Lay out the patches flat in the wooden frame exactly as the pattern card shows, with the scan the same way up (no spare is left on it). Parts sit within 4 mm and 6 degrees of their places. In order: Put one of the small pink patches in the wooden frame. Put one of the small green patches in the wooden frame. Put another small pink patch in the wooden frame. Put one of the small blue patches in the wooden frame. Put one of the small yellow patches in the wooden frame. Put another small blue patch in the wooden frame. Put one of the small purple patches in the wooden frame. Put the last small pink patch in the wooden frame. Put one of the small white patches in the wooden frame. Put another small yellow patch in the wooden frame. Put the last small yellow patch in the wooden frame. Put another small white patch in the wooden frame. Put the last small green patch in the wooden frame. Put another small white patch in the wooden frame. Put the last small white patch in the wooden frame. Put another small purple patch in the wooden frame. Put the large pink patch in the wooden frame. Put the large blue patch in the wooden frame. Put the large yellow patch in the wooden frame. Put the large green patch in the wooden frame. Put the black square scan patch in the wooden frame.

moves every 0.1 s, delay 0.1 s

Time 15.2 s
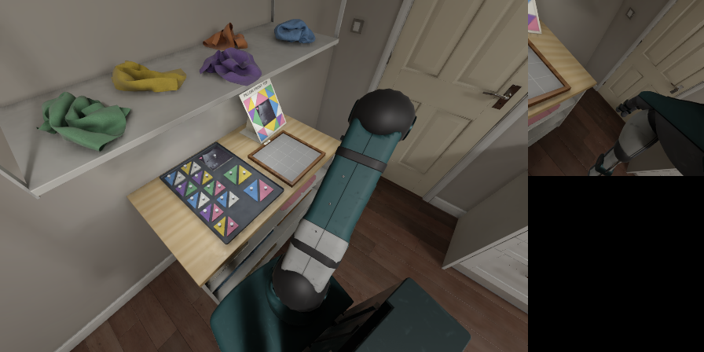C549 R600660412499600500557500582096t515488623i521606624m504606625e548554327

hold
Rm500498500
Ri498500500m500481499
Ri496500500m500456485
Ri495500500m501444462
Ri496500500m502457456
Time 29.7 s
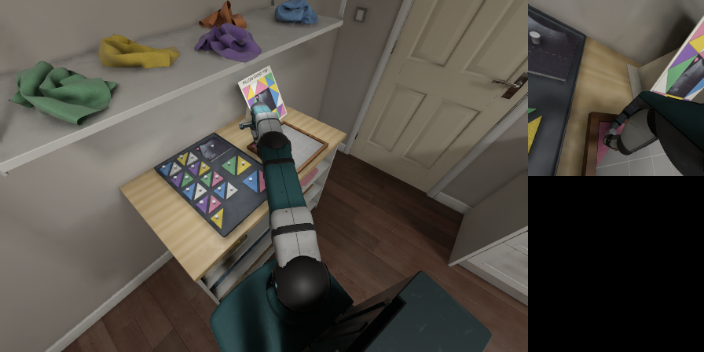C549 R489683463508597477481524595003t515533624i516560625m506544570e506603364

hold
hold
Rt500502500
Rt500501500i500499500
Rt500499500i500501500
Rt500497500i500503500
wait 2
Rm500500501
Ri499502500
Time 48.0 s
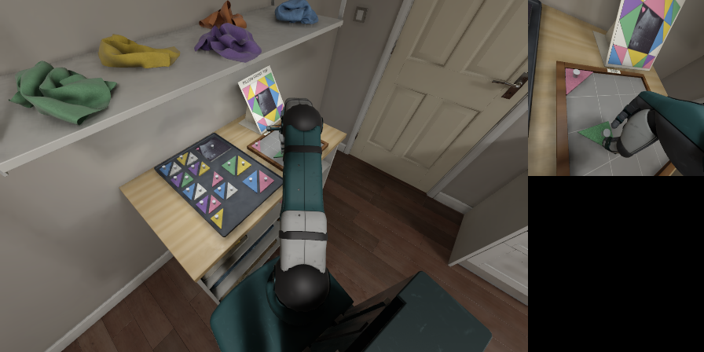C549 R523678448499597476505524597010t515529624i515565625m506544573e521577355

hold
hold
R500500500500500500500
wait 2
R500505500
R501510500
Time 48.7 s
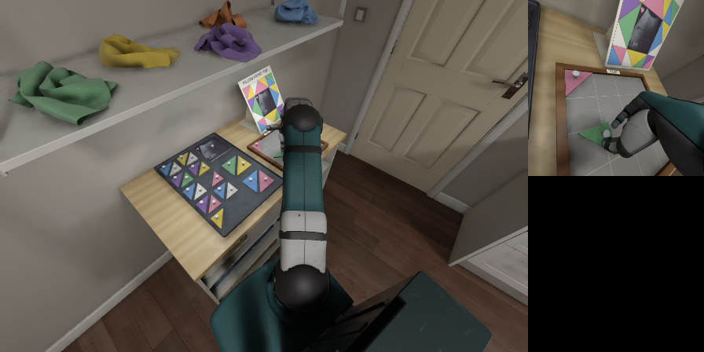C549 R522678448498597476506524597011t515528624i515565625m506544574e521577355

R501512500
R501511500t500505500i501496500
R500508500
Rt500505500i501496500
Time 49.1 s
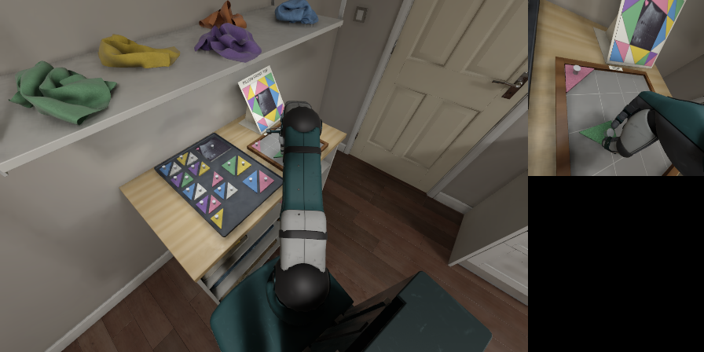C549 R523682448499597476506524597008t515530624i515564625m506544574e521579357

R500501500t500504500i500496500
Rt500504500i500496500
Rt499500500i500498500
Rt500502499i500498499m500500499
Rm500500498
Rt500505499i500497499m500500497
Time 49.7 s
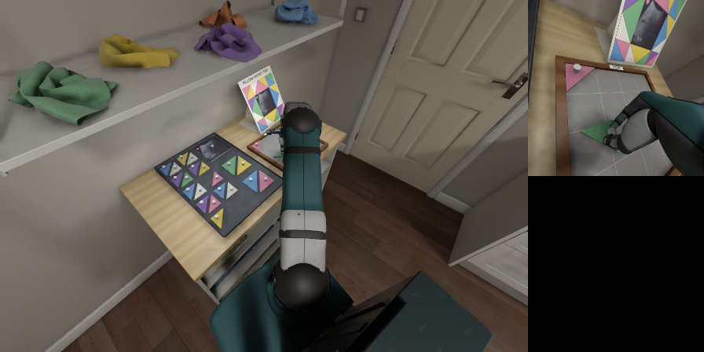C549 R523683448498597476506524597003t515534624i516560625m506544573e521580357

R500499500t500504499
R500495500
R500491500
R500496499
R500504499
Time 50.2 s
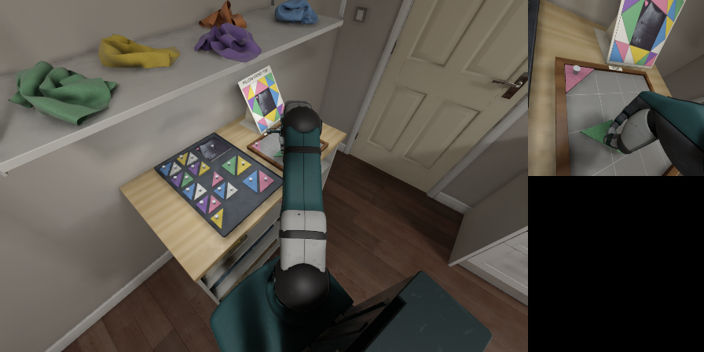C549 R523681448499597476506524597002t515535624i515560625m506544571e521579356

R500507499
R500505500
hold
R500501500
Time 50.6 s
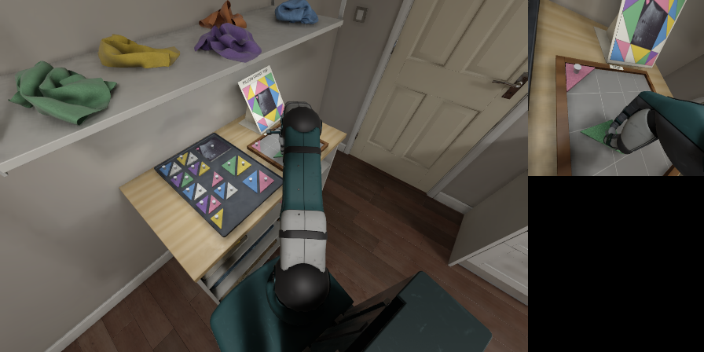C549 R523683448498597476506524597002t515535624i516560625m506544571e521580357

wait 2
Rt500502500m500500499
Rt500501500i500499500
Rt500499500i500501500m500500501
Rt500497500i500504500m500500501
Rt500497500
hold
Rt500498500
Ri499502500
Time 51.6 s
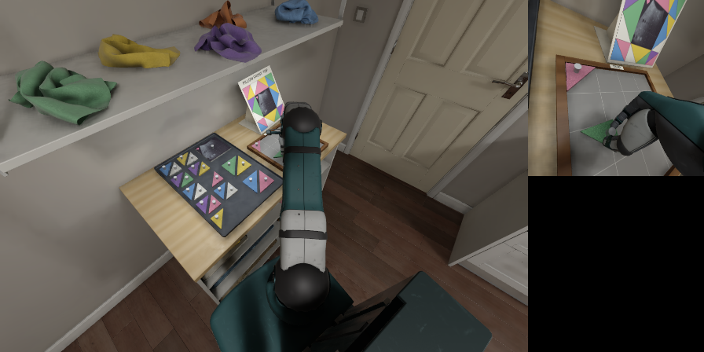C549 R523683448499597476506524597008t515530625i516563625m507544572e521580357

R500499500t500498499i499503500
R500490500
R500482500
R500484500t500499500m500500501
R500492501m500500502
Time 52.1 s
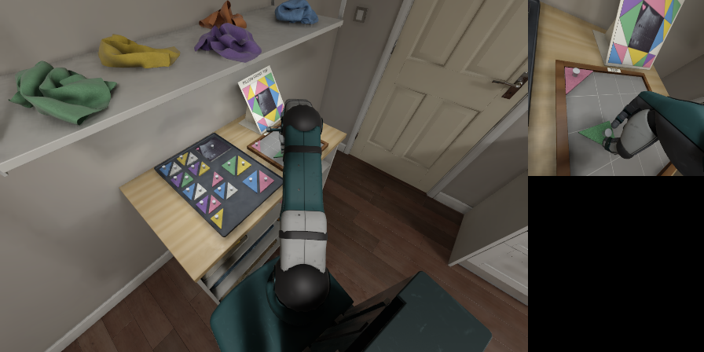C549 R523678448499597476506524597011t515529624i515565625m507544572e521578356

hold
R499500501
hold
Ri500499500m500499501
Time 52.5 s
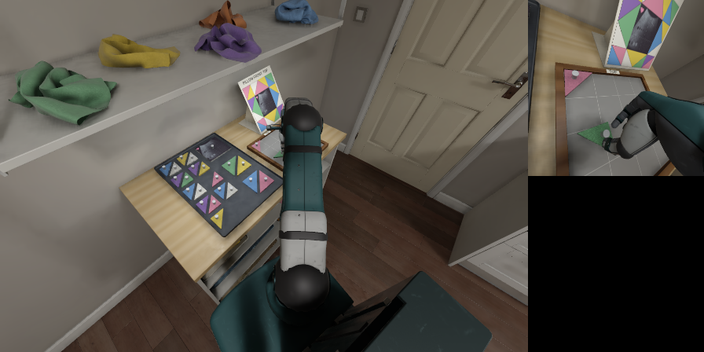C549 R522677448498597476506524597012t515528624i515566625m507544573e521577355

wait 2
R500505500
R500510500
R500512500
R500511500t501504500i501496500
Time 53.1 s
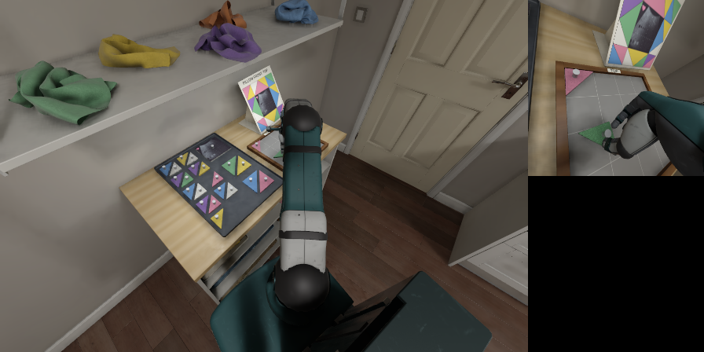C549 R522679448498597476506524597011t515528624i515565625m507543574e521578356

R500508500
R500504500i500496500
Rt500503500i500496500
Ri500496500
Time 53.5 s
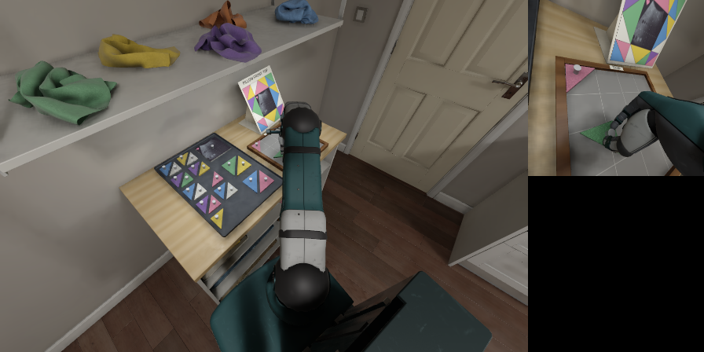C549 R522683449498597476506524597006t515532624i516562625m507543574e521580357

R500500500t500503500i501495500
Rt500499500i500499500
Rt500501500i500498499m500500498
hold
